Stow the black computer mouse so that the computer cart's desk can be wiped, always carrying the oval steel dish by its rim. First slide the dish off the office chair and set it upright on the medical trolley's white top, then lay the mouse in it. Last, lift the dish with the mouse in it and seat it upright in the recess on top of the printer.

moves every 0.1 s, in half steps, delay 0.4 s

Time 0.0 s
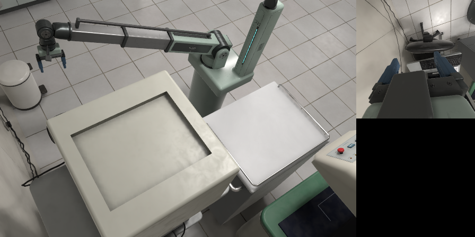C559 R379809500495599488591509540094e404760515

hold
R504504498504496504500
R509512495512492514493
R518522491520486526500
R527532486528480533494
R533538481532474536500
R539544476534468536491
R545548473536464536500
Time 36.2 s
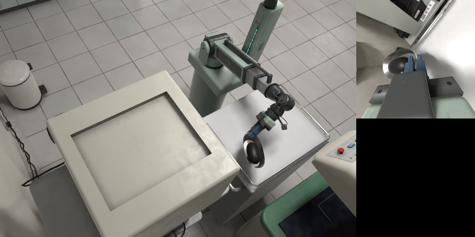C559 R618821425441569457500553585010e642790471

R460402464498492501500
R460404466498494501500
R460404466498494501500
R460402464498492501500
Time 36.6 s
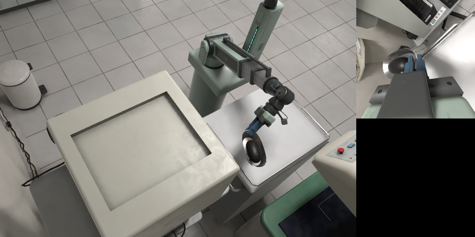C559 R609801417445569454494552585010e634772465

R460406464498492501500
R460402464498494501500
R462404465498494501500
R462406465498492501500
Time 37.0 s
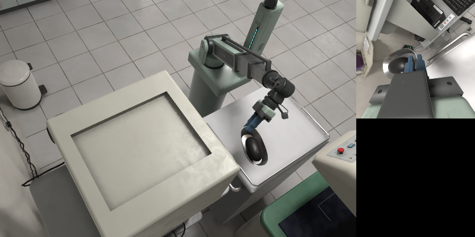C559 R600780409447569450489552585010e625753458

R462404465498492501500
R460404466498492501500
R460404466498492501500
R460404464498492501500
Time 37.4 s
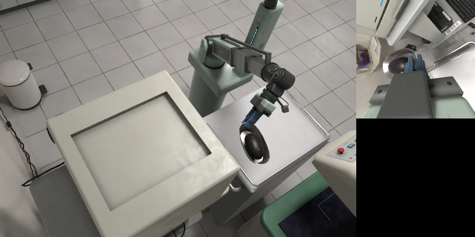C559 R592759402450569448485552584010e617734452

R462404465498492501500
R460402464498490501500
R460402464498490501500
R460404466497492499500
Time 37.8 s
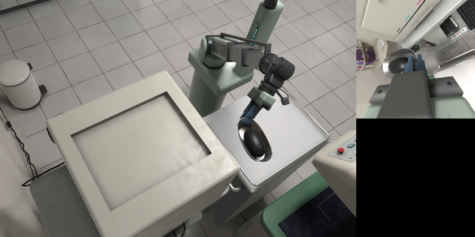C559 R583739394454569445479552583010e608715445

R460406466497492499500
R455406464498494501500
R450412463498496501500
R439416464
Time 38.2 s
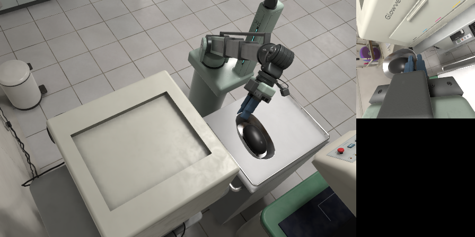C559 R574718387457569441473552581010e598695439

R427428467498502501500
R415444469498506501500
R403456473497508499500
R394470482497508499500
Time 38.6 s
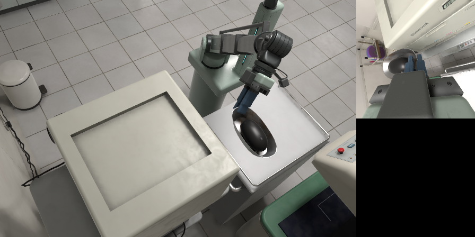C559 R565698379460569439469552579010e588676431

R394482491500508500500
R391492497500508500500
R390498500498508501500
R391504502498506501500
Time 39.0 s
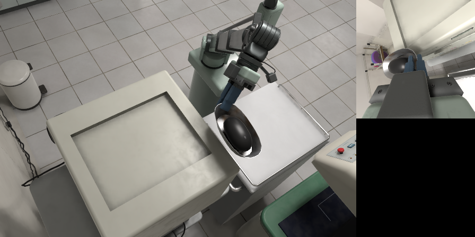C559 R546685372459569440472553580010e573664424

R392510499498506501500
R394514498498508501500
R395518497498508501500
R411524498500506500500
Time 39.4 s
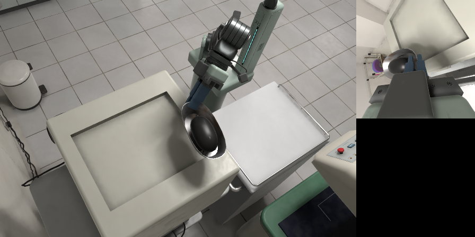C559 R523683371455569443476553582010e553661421

R435530500499504498500
R460540500
R482548500
R497546499
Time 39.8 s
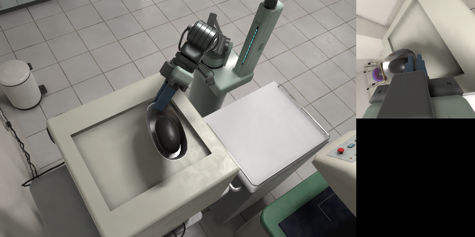C559 R499686371452568445480553583010e533664419

R500536500
R503520501
R500508500
hold
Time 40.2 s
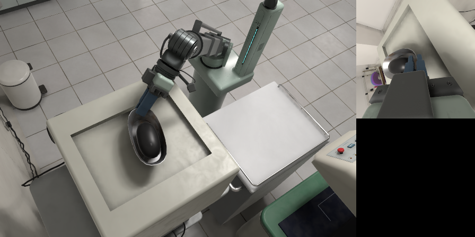C559 R490695370452569446482553583010e525672419

hold
R500500500500500500522
hold
hold
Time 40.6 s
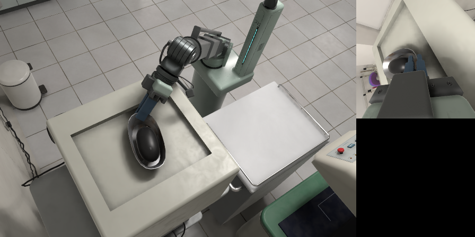C559 R490700371451569446482553583010e525677419

hold
hold
hold
R501496502
R499482507
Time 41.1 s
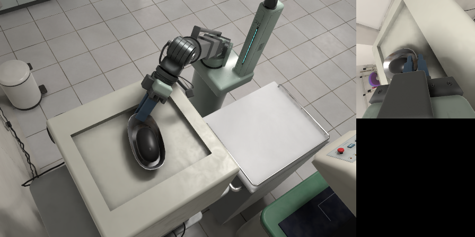C559 R490700371452569446482553583020e525677419

R497462513
R497446520
R492438524
R479436529
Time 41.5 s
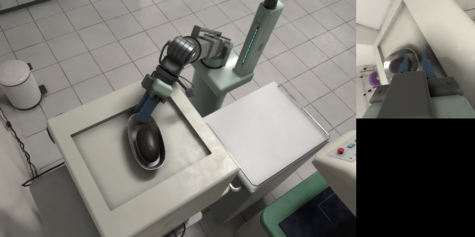C559 R490699371452569446482553583032e525676419

R464438532
R450448534
R440462533
R448474526
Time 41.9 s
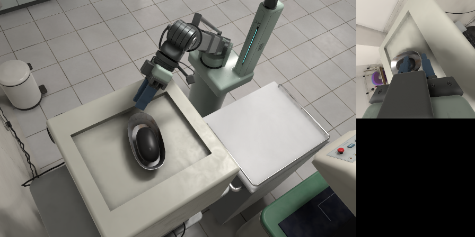C559 R488687375452569446482553583032e524667422

R464480518
R482490509
hold
hold
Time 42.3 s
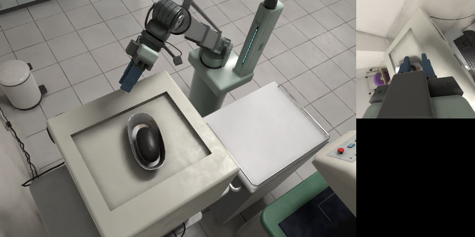C559 R477677382452569446482553583032e514656428

hold
hold
hold
hold
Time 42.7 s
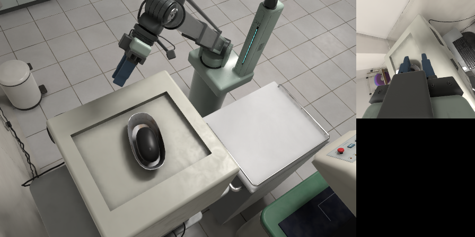C559 R474675384452569446482553583032e510654431

hold
hold
hold
hold
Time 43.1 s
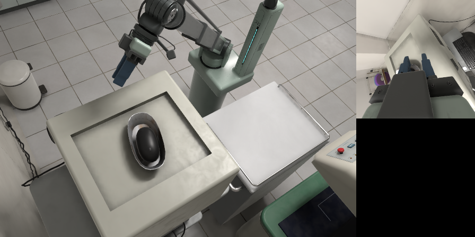C559 R474675384452569446482553583032e510654431

hold
hold
hold
hold
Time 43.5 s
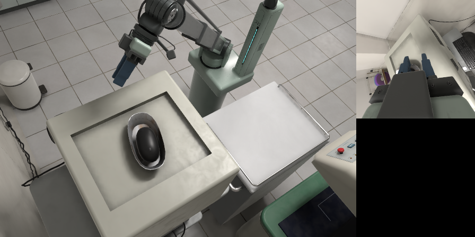C559 R474675384452569446482553583032e510654431

done
